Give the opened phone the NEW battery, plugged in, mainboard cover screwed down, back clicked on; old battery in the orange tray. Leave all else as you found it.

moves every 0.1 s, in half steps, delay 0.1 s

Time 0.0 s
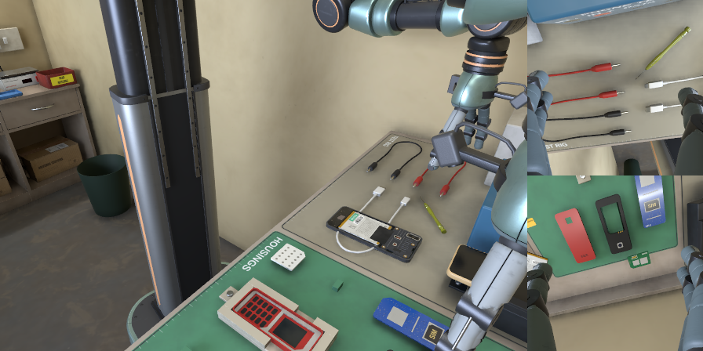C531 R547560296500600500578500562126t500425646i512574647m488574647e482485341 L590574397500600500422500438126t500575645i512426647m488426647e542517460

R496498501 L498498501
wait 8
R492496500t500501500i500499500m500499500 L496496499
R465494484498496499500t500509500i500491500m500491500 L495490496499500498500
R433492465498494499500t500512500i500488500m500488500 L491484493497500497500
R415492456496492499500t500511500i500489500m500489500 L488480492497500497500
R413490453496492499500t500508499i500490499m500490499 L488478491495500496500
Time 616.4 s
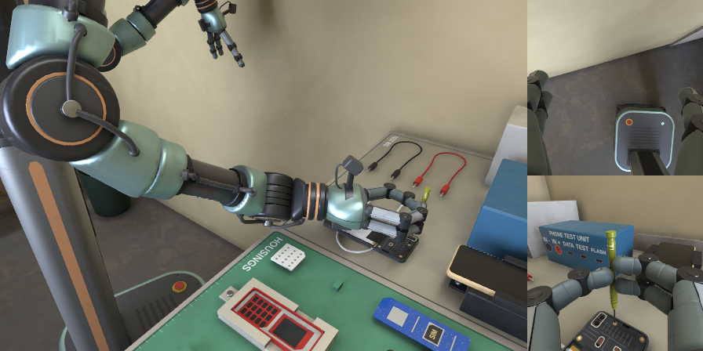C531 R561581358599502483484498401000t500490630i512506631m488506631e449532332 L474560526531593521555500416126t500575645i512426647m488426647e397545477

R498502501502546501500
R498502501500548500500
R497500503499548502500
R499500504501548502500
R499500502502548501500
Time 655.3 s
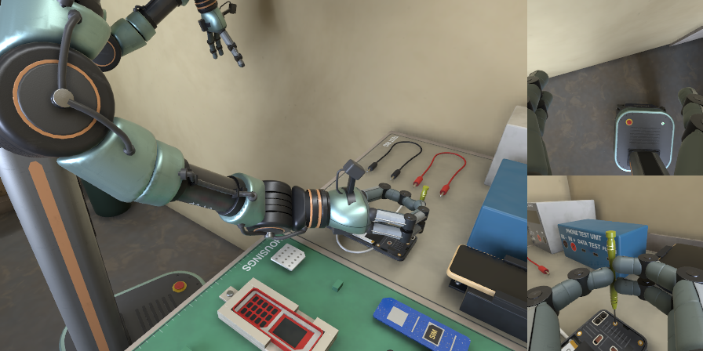C531 R561581359600502498498498400000t500490630i512506631m488506631e450528327 L474560526531593521555500416126t500575645i512426647m488426647e397545477

R497502503499546502500
R498502501499546502500
R498500501502548501500
R498500501502546501500
R499500502499546502500
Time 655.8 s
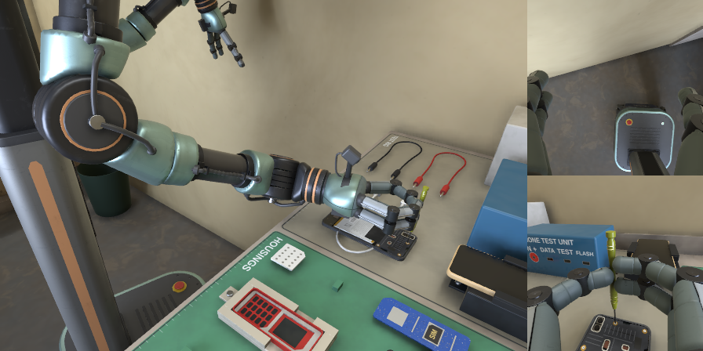C531 R561581359591502459459499409000t500490630i512506631m488506631e449538345 L474560526531593521555500416126t500575645i512426647m488426647e397545477

R499500502499544502500
R498498501500528500500
R498494499500512500500
R499490498
R499486498502494499500
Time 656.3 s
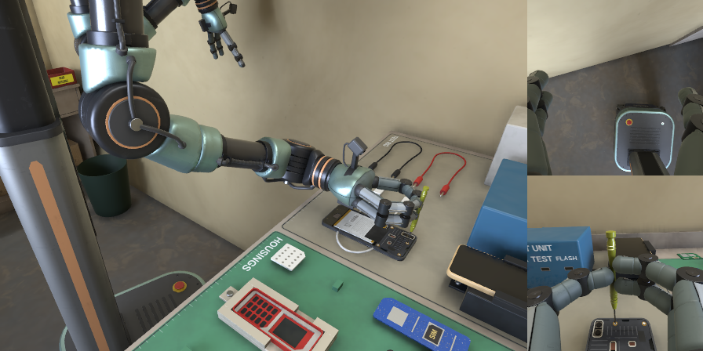C531 R561580358578502438438498422000t500490630i512506631m488506631e454543358 L474560526531593521555500416126t500575645i512426647m488426647e397545477

R499488496501462498500
R500492494501428498500
R498496493500412500500
R497496495500410500500
R499498498500414500500
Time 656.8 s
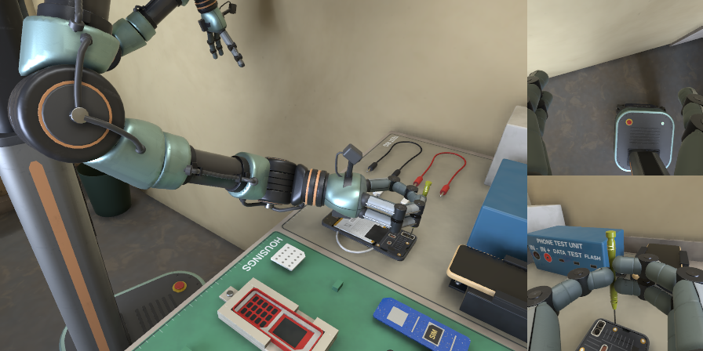C531 R561578358598502481481499402000t500490630i512506631m488506631e448535338 L473560526531593521555500416126t500575645i512426647m488426647e397545477

R501502498500420500500
R502500499500426500500
R502498499500430500500
R501498498500428500500
R502498501500428500500
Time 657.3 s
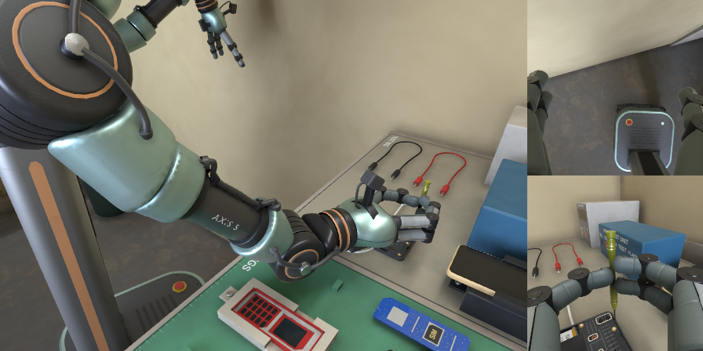C531 R562578359588502548548498412000t500490630i512506631m488506631e460518315 L474560526531593521555500416126t500575645i512426647m488426647e397545477

R501500502500430500500
R499500502499440502500
R498502501499454502500
R497502503499474502500
hold
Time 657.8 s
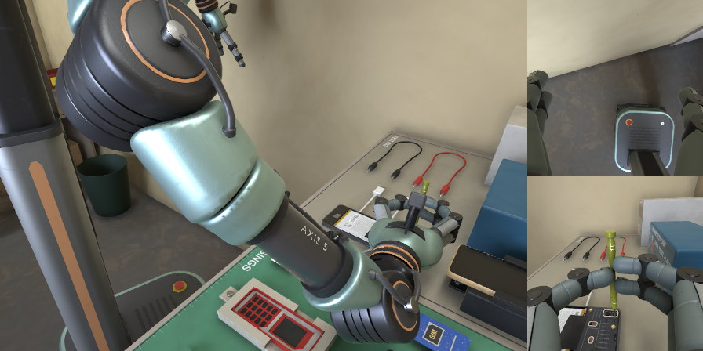C531 R562579360553502585585498447000t500490630i512506631m488506631e476518317 L474560526531593521555500416126t500575645i512426647m488426647e397545477

R495498503500498500500
R496496501
hold
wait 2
R498500501
R498502501
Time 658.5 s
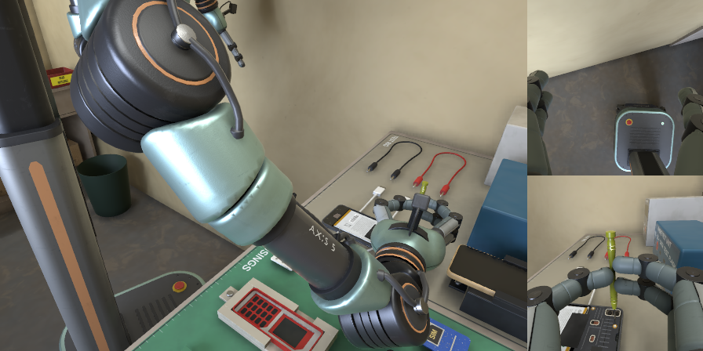C531 R561579360551503586586499449000t500490630i512506631m488506631e478519318 L474560526531593521555500416126t500575645i512426647m488426647e397545477

R498502501
R498504501
R498504501
R498504499
hold
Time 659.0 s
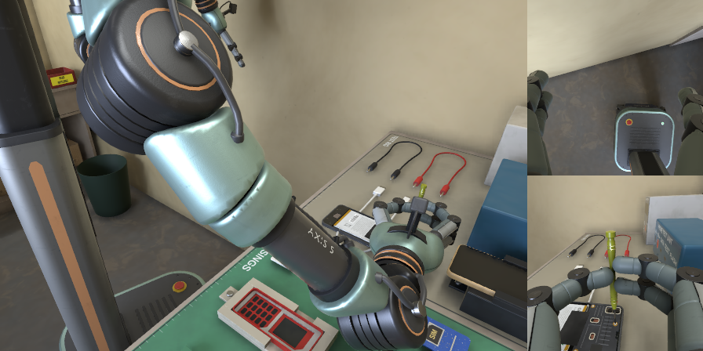C531 R561581360551502586586499449000t500490630i512506631m488506631e478520319 L474560526531593521555500416126t500575645i512426647m488426647e397545477

hold
hold
R494502498500518500500
R492502498501536498500
R490502499500546500500
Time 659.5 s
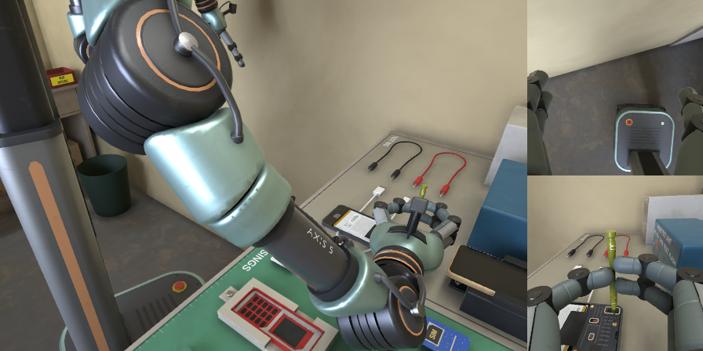C531 R561581360554502584584498446000t500490630i512506631m488506631e477520319 L474560526531593521555500416126t500575645i512426647m488426647e397545477

R492502500500548500500
R494502500500548500500
R496502501500546500500
R496502501499546502500
R496502501499548502500
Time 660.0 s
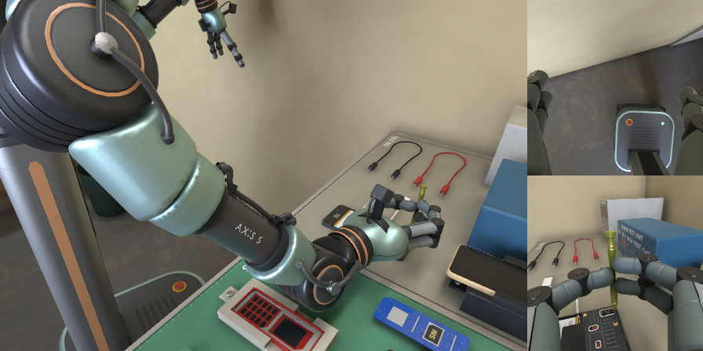C531 R561581360583501556556498417000t500490630i512506631m488506631e464519315 L474560526531593521555500416126t500575645i512426647m488426647e397545477

R496502501499548502500
R496502501500546500500
R496502501500546500500
R496502501499546502500
R498502501499546502500
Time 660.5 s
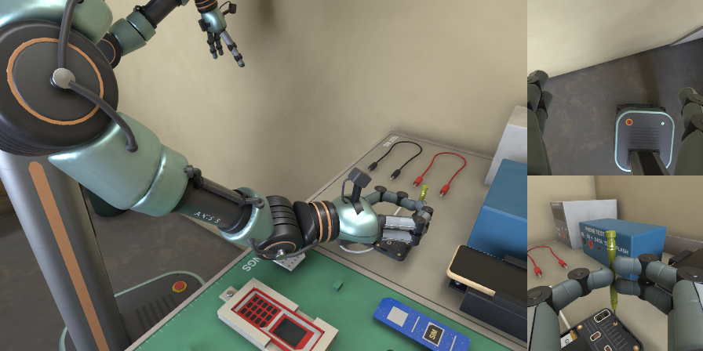C531 R561581359598501519519498402000t500490630i512506631m488506631e453525322 L474560526531593521555500416126t500575645i512426647m488426647e397545477

R497502503500546500500
R495502503500546500500
R498502501501546502500
R498502501501546502500
R497502503500546500500
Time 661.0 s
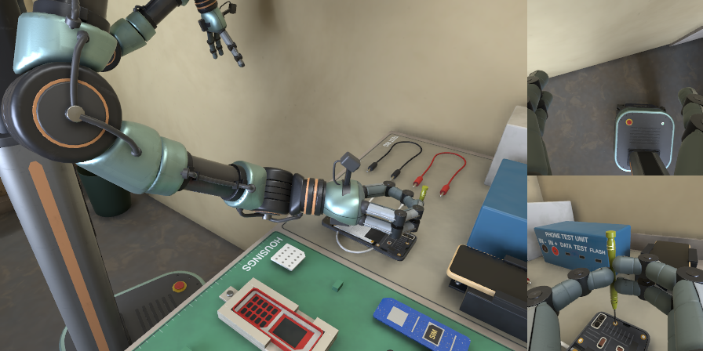C531 R561581359598502478478498402000t500490630i512506631m488506631e448535338 L474560526531593521555500416126t500575645i512426647m488426647e397545477

R497500503500548500500
R497500503499548502500
R497500503501548502500
R499500502502546501500
R499500502500546500500
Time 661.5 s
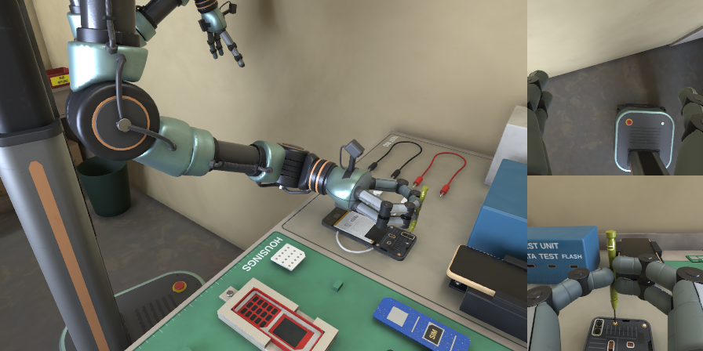C531 R560581359581502441441498419000t500490630i512506631m488506631e453542356 L474560526531593521555500416126t500575645i512426647m488426647e397545477

R498500501500542500500
R498498499500528500500
R499494498
R499490498
R499486498502494501500
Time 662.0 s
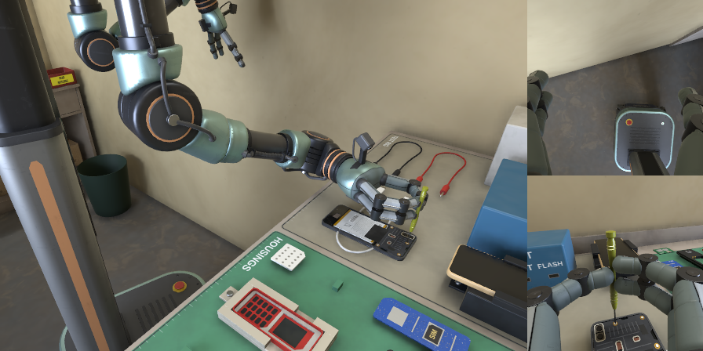C531 R560580358561502421421498439000t500490630i512506631m488506631e463545367 L474560526531593521555500416126t500575645i512426647m488426647e397545477

R499488496500462500500
R500492494501426498500
R496494491499398498500
R498496493501384498500
R497500497500394500500
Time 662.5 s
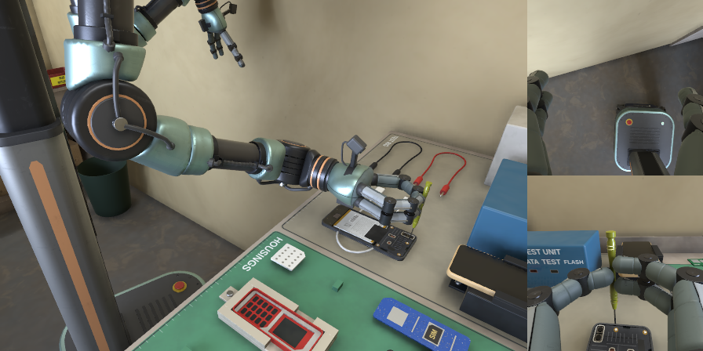C531 R561578358589501454454499411000t500490630i512506631m488506631e450539347 L474560526531593520555500416126t500575645i512426647m488426647e397545477

R500502500499408502500
R502502499499422502500
R502500499500424500500
R501498498500426500500
R500498500500432500500
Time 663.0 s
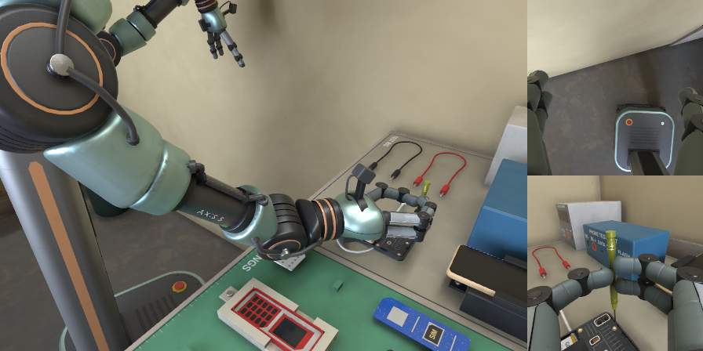C531 R562578359594502533533498406000t500490630i512506631m488506631e457520316 L474560526531593521555500416126t500575645i512426647m488426647e397545477

R500500500500442500500
R499502502500456500500
R498502501499474502500
hold
hold
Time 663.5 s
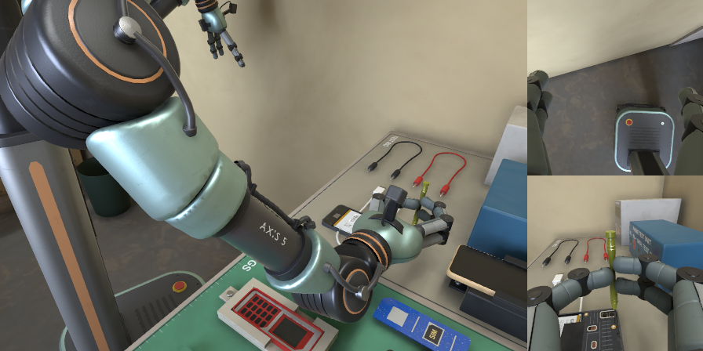C531 R561579360571502570571498429000t500490630i512506631m488506631e469516314 L474560526531593521555500416126t500575645i512426647m488426647e397545477

hold
hold
R498500501
R497502503
R498502501
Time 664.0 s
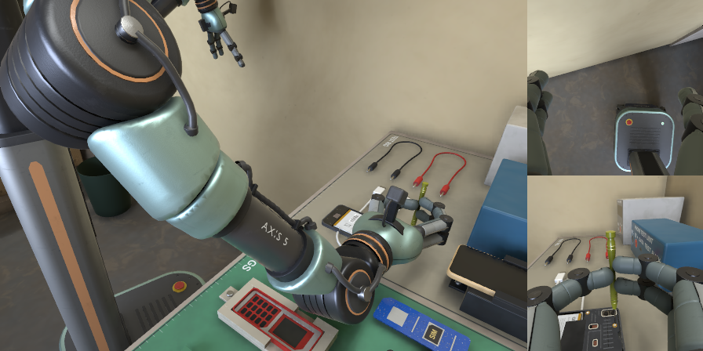C531 R561580360571503571571498429000t500490630i512506631m488506631e469517314 L474560526531593521555500416126t500575645i512426647m488426647e397545477

R498502501
R498504501
R498504501
R498502499
hold
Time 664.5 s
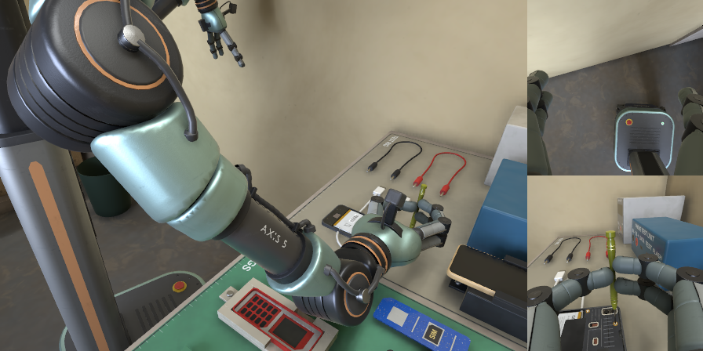C531 R561581360571502571571498430000t500490630i512506631m488506631e469518315 L474560526531593521555500416126t500575645i512426647m488426647e397545477

hold
R496500499500518500500
R494502498500536500500
R492502500500546500500
R494502500500546500500
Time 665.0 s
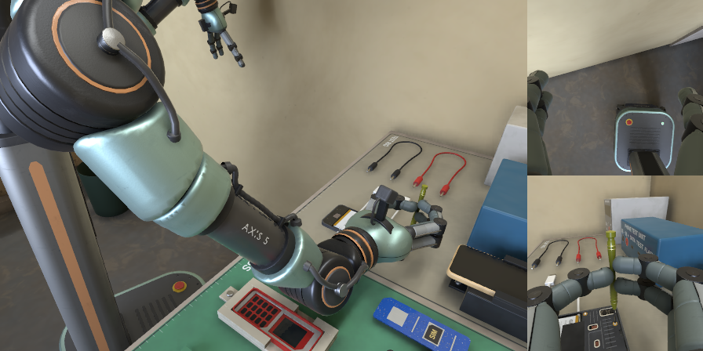C531 R561581360581502559559498419000t500490630i512506631m488506631e466518315 L474560526531593521555500416126t500575645i512426647m488426647e397545477

R496502501500546500500
R496502501499546502500
R496502501499546502500
R496502501500546500500
R498502501500546500500
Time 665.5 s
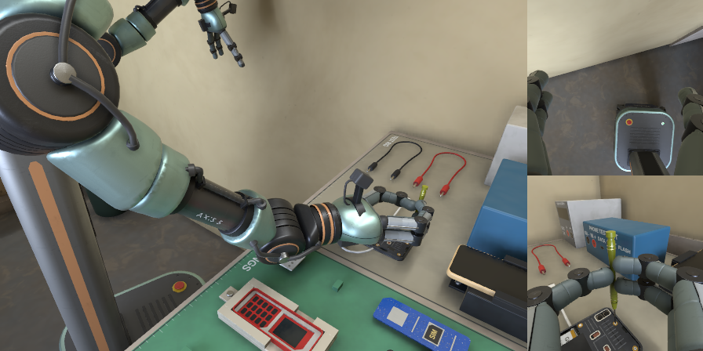C531 R561581359598502522522498402000t500490630i512506631m488506631e455523320 L474560526531593521555500416126t500575645i512426647m488426647e397545477

R498502501499546502500
R497502503499546502500
R497502503500546500500
R498502501500546500500
R498502501500546500500
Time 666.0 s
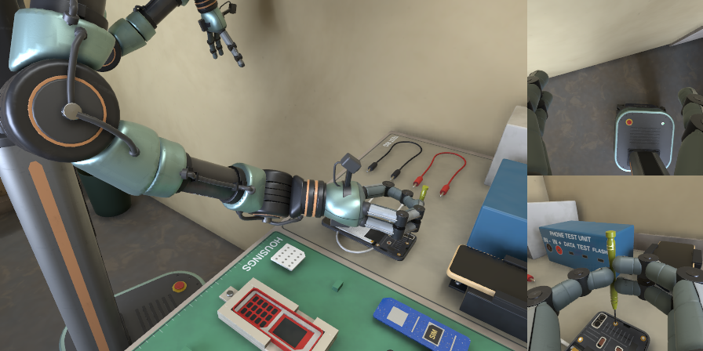C531 R561581359598501482482498402000t500490630i512506631m488506631e448533334 L474560526531593521555500416126t500575645i512426647m488426647e397545477

R498500501501546502500
R498500501501546502500
R498500501500548500500
R497500503500544500500
R499498502500528500500
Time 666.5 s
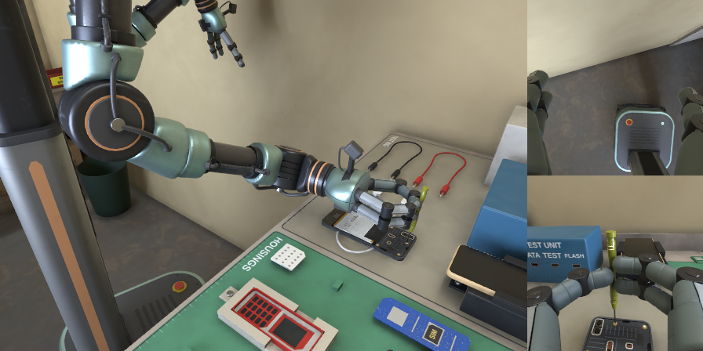C531 R560581358583502444444498417000t500490630i512506631m488506631e451541352 L474560526531593521555500416126t500575645i512426647m488426647e397545477

R501494498
R499488498
R497486497502494501500
R499488496500464500500
R500492494501428498500
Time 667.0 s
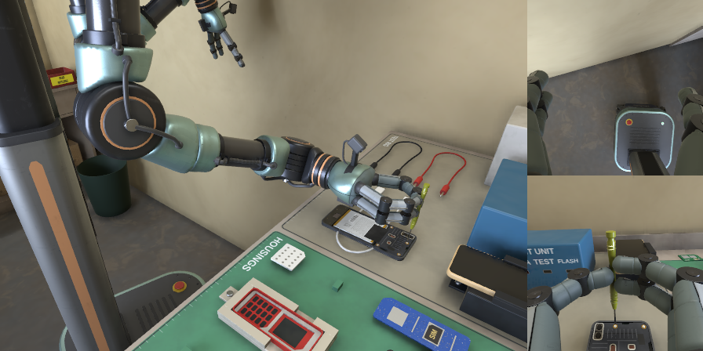C531 R561579358580503441441499420000t500490630i512506631m488506631e453543357 L474560526531593521555500416126t500575645i512426647m488426647e397545477

R498496493501410498500
R497498495500410500500
R501500498500416500500
R502500499500422500500
R502500499500426500500
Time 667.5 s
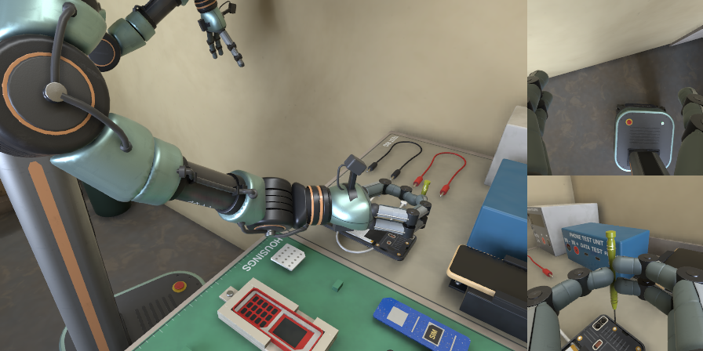C531 R561578359599502512512498401000t500490630i512506631m488506631e450526325 L473560525531593521555500416126t500575645i512426647m488426647e397545477

R501498498500430500500
R500498500500430500500
R500498500500430500500
R502500501500430500500
R499500502499440502500
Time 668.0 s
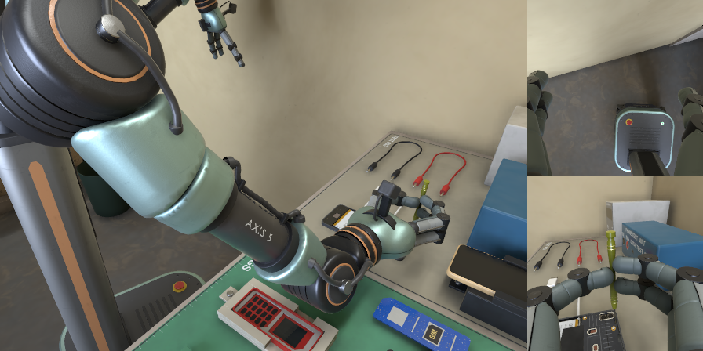C531 R561578360573502568568498427000t500490630i512506631m488506631e467516313 L474560526531593521555500416126t500575645i512426647m488426647e397545477

R499502504499454502500
R497502503499474502500
hold
R494498500500498500500
R496496501
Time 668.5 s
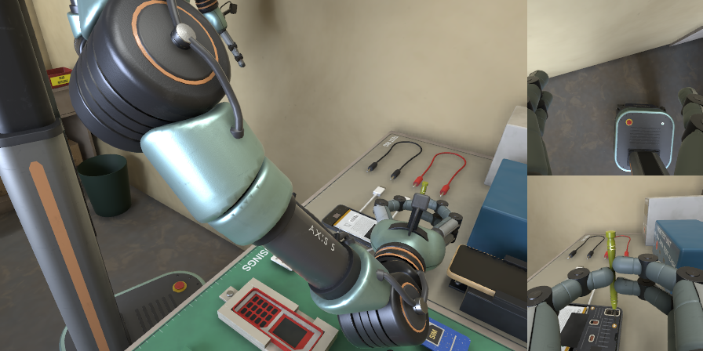C531 R561579360551503586586499449000t500490630i512506631m488506631e478519318 L474560526531593521555500416126t500575645i512426647m488426647e397545477

hold
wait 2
R498500501
R498502501
R498502501
R498502501
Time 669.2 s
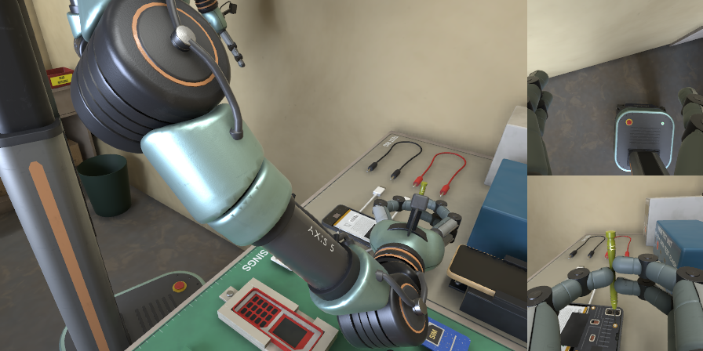C531 R561580360551502586586499449000t500490630i512506631m488506631e478519318 L474560526531593521555500416126t500575645i512426647m488426647e397545477

R496504499
R498506499
R498504501
hold
hold
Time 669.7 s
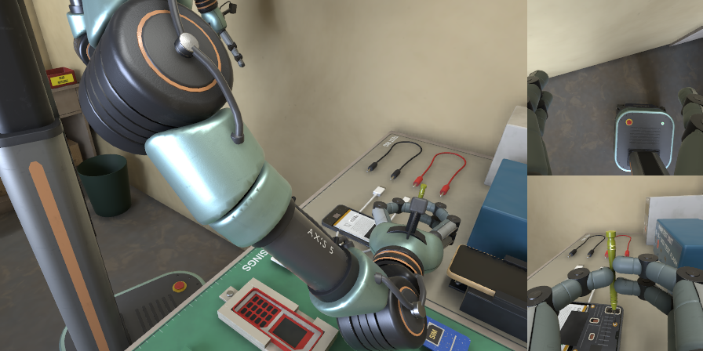C531 R561581361551502586586498449000t500490630i512506631m488506631e479521320 L474560526531593521555500416126t500575645i512426647m488426647e397545477

hold
R496502499500518500500
R492504498500536500500
R490504497500544500500
R492504498500548500500
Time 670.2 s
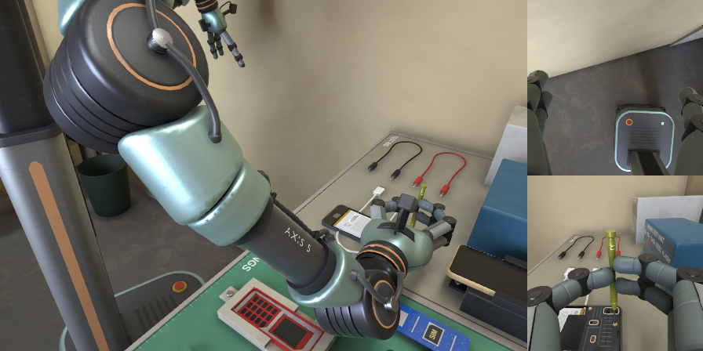C531 R561581360564502577577498436000t500490630i512506631m488506631e474519317 L474560526531593521555500416126t500575645i512426647m488426647e397545477

R494504500500548500500
R496504501499548502500
R496504501499548502500
R496504501499546502500
R494504500500546500500
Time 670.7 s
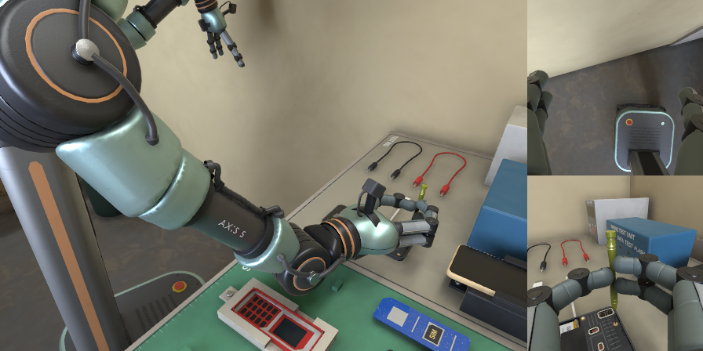C531 R561581360589502545545498411000t500490630i512506631m488506631e461519316 L474560526531593521555500416126t500575645i512426647m488426647e397545477

R496504501502546501500
R496504501501546502500
R496504501499546502500
R496504501499546502500
R498504501499546502500
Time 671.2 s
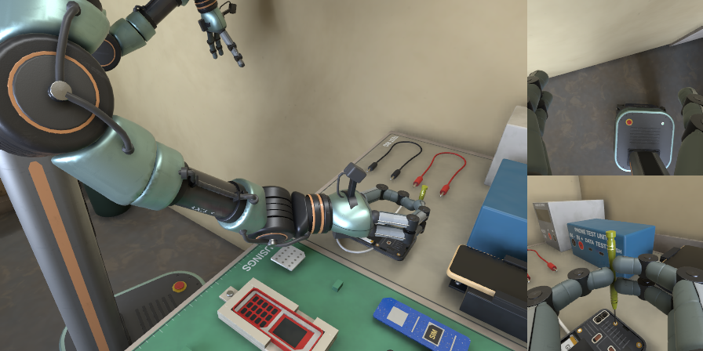C531 R561581359600501506506498400000t500490630i512506631m488506631e451526324 L474560526531593521555500416126t500575645i512426647m488426647e397545477

R498504501499546502500
R498504501502548501500
R496502501502546501500
R498502501499546502500
R497502503499546502500
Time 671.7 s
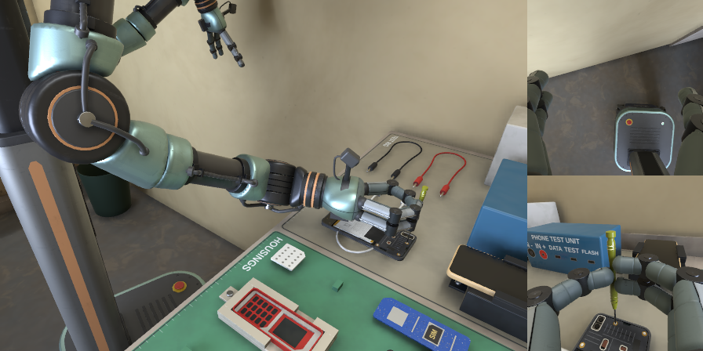C531 R561581359594502467467499406000t500490630i512506631m488506631e448536341 L474560526531593521555500416126t500575645i512426647m488426647e397545477

R497502503502548501500
R497502503502548501500
R498502501499546502500
R499502502499546502500
R499502502502544501500
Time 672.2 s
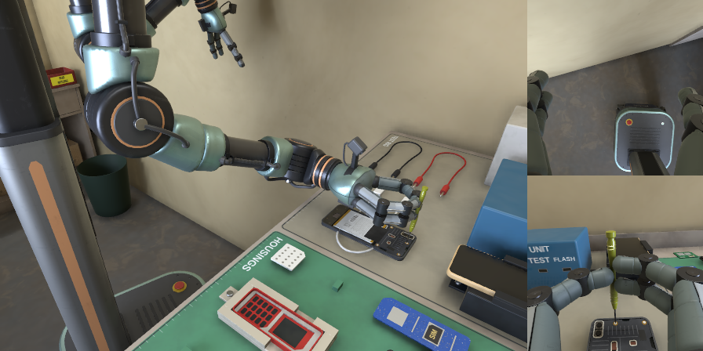C531 R560581358573502432432498427000t500490630i512506631m488506631e456543359 L474560526531593521555500416126t500575645i512426647m488426647e397545477

R498498499502530501500
R497494497
R497488497
R499486498500498500500
R499488498500480500500
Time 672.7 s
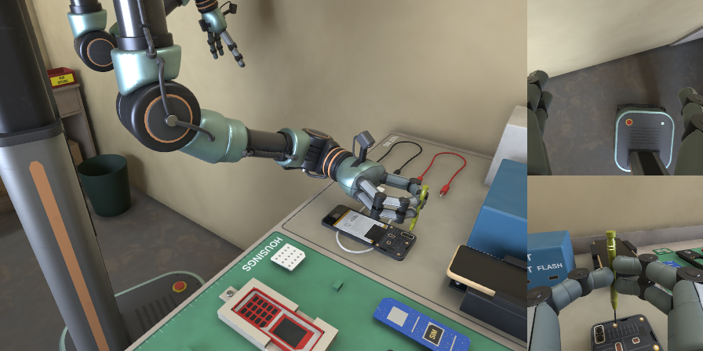C531 R560579358561502421421498439000t500490630i512506631m488506631e463545367 L474560526531593521555500416126t500575645i512426647m488426647e397545477

R499494498500462500500
R497496497501448498500
R497498495501440498500
R497498495500436500500
R499498496500438500500
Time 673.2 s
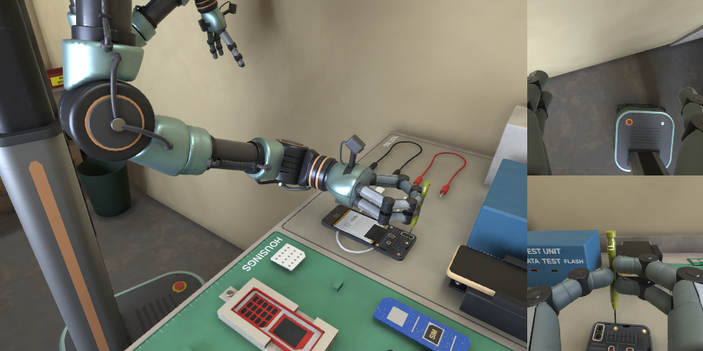C531 R560578358587502450450499413000t500490630i512506631m488506631e451541352 L474560526531593521555500416126t500575645i512426647m488426647e397545477

R499500498500442500500
R499500498500450500500
R498500499500462500500
R500500500500476500500
R498502499500488500500
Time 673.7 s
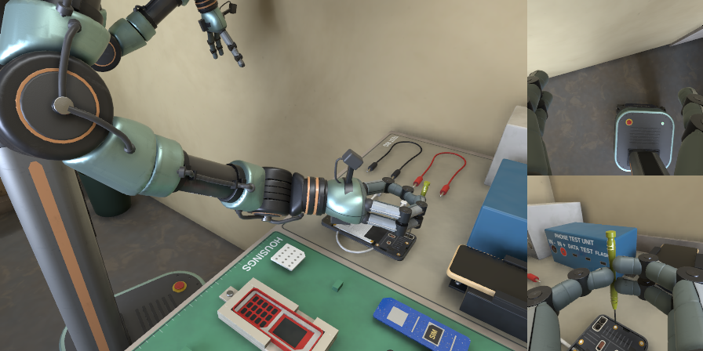C531 R561579359600503492492499400000t500490630i512506631m488506631e448530331 L474560526531593521555500416126t500575645i512426647m488426647e397545477

hold
R498498499
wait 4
R499498498
hold
R498498499
hold
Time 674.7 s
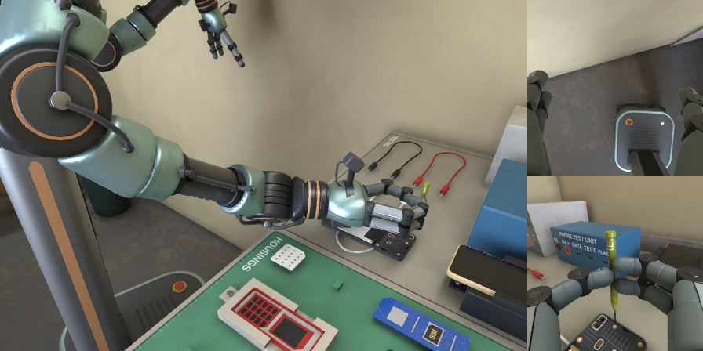C531 R561579359600503495495499400000t500490630i512506631m488506631e449529328 L474560526531593521555500416126t500575645i512426647m488426647e397545477

hold
R500486500498498499500
R501474502496496501500
R509468513480488499500
R518466524462478496500
R526466532448470494500
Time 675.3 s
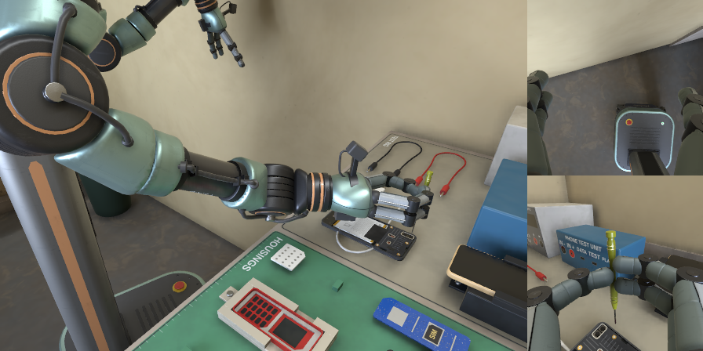C531 R562574361600502501501489401000t500490630i512506631m488506631e450527325 L474560526531593521555500416126t500575645i512426647m488426647e397545477

R528466535439466494500
R527470537438466491500
R523472535441466490500
R519474536441468490500
R515476537441468488500
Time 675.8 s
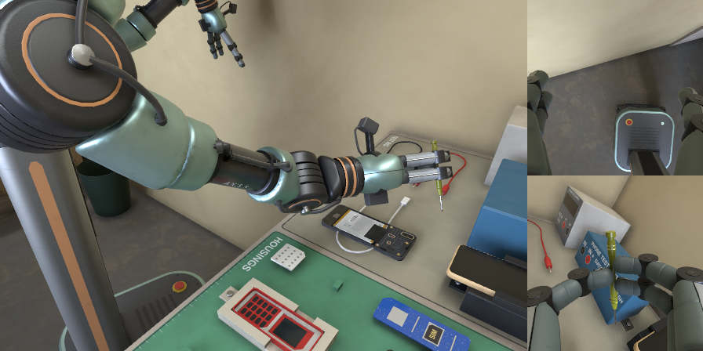C531 R570567370596503529525440424000t500490630i512506631m488506631e460520316 L474560526531593521555500416126t500575645i512426647m488426647e397545477

R512476539440466485500
R508478538440466484500
R506482537443466482500
R503486536443466480500
R499488533444466478500
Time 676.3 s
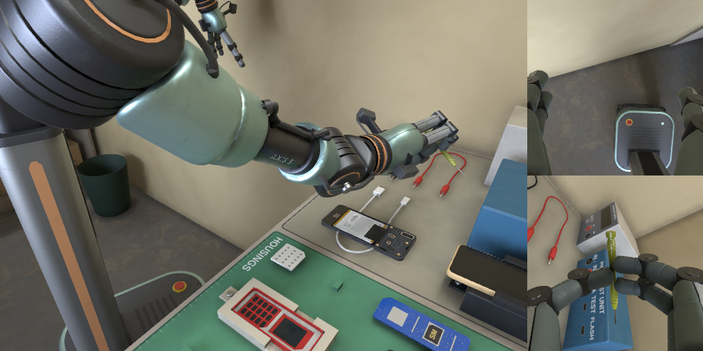C531 R572562381584513553530408475000t500490630i512506631m488506631e471510309 L474560526531593521555500416126t500575645i512426647m488426647e397545477

R498488531444466478500
R496490530446466479500
R495492528451468480500
R496492522461474483500
R496494513476484489500
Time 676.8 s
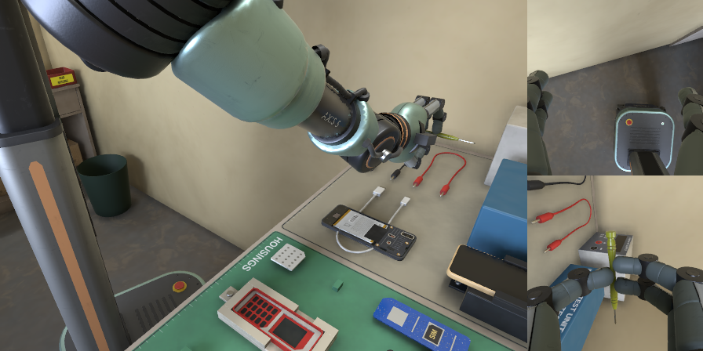C531 R572561389570527566511404527000t500490630i512506631m488506631e483500306 L474560526531593521555500416126t500575645i512426647m488426647e397545477

R496496505489494495500
R497496503496498499500
hold
hold
hold
R496502501496498499500
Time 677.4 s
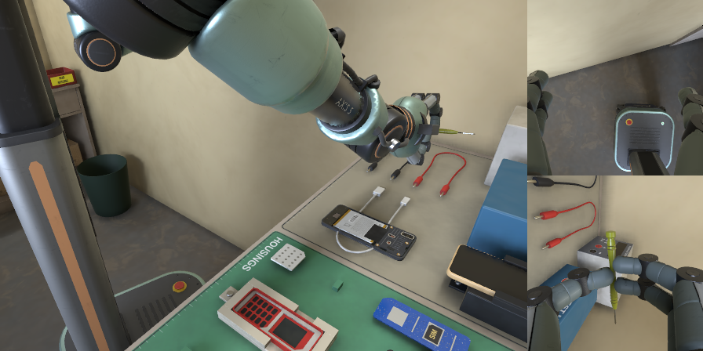C531 R572560390568530567506407535000t500490630i512506631m488506631e486497305 L474560526531593521555500416126t500575645i512426647m488426647e397545477

R495510503486492498500
R493522504472484496500
R491534504460478495500
R488542499450472494500
R488544492447470496500
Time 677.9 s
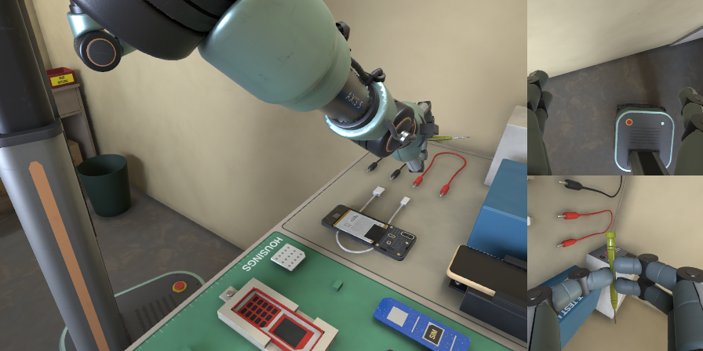C531 R570567391560543567499416555000t500490630i512506631m488506631e487497306 L474560526531593521555500416126t500575645i512426647m488426647e397545477

R491538487449472496500
R492530485459476497500
R493518488471482498500
R494508492484490500500
hold
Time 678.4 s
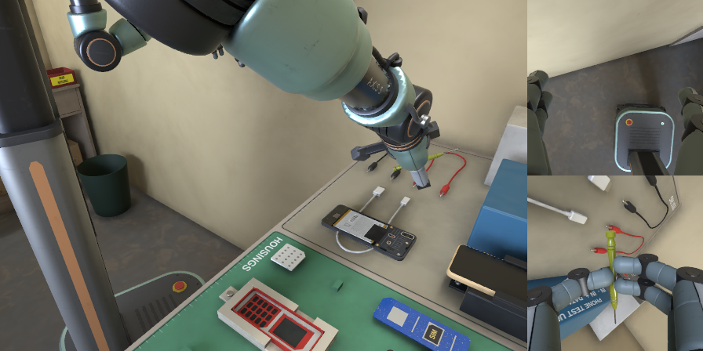C531 R568576387548565559482441579000t500490630i512506631m488506631e490497306 L474560526531593521555500416126t500575645i512426647m488426647e397545477

R498498501
hold
hold
R504502495491492495500
R509508490477484492500
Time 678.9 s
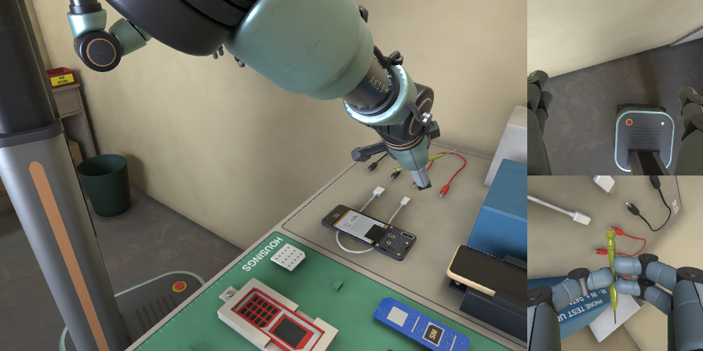C531 R568576387548566558481443580000t500490630i512506631m488506631e490497307 L474560526531593521555500416126t500575645i512426647m488426647e397545477

R517514484462472487500
R522518479452466485500
R524518480448460484500
R520518481449458488500
R517516482450454493500
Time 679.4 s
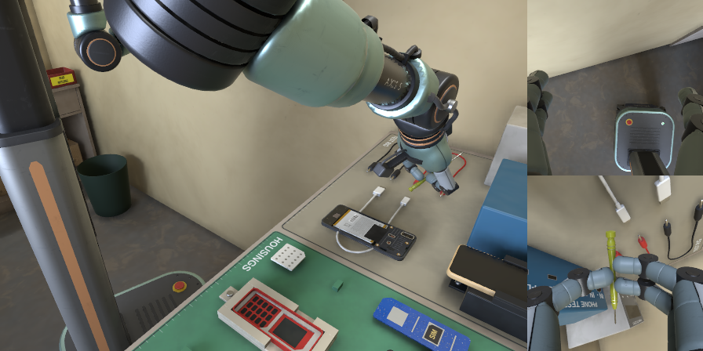C531 R574581382542579544452478585000t500490630i512506631m488506631e491503310 L474560526531593521555500416126t500575645i512426647m488426647e397545477

R514512485452452495500
R511506489452450499500
R507502491455448504500
R501496496458446509500
R496492501461446512500
